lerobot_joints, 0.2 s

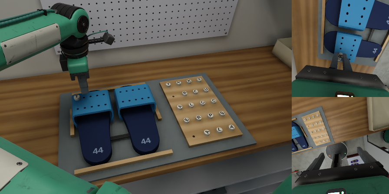R joints 124 42 -90 105 -60 104 -113, 488 -184 400, 0 0 -100, 0 -100 0, 110. L joints 104 60 -110 96 96 -82 -50, 597 398 121, 0 -1 -100, -100 -10 0, 15. Torso joints 596. Camera 75 304 565, 71 -13 -69, -15 -99 3
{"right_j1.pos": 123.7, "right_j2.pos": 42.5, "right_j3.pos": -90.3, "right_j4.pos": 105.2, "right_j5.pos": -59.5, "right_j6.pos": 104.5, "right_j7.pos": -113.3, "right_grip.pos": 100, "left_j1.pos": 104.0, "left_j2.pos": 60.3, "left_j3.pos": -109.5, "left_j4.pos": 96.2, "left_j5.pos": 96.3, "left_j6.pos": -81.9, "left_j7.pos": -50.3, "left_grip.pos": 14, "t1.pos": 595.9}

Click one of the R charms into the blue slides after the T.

{"right_j1.pos": 123.7, "right_j2.pos": 42.5, "right_j3.pos": -90.3, "right_j4.pos": 105.2, "right_j5.pos": -59.5, "right_j6.pos": 104.5, "right_j7.pos": -113.3, "right_grip.pos": 100, "left_j1.pos": 103.5, "left_j2.pos": 61.0, "left_j3.pos": -109.6, "left_j4.pos": 95.8, "left_j5.pos": 95.8, "left_j6.pos": -81.6, "left_j7.pos": -51.2, "left_grip.pos": 0, "t1.pos": 596.0}
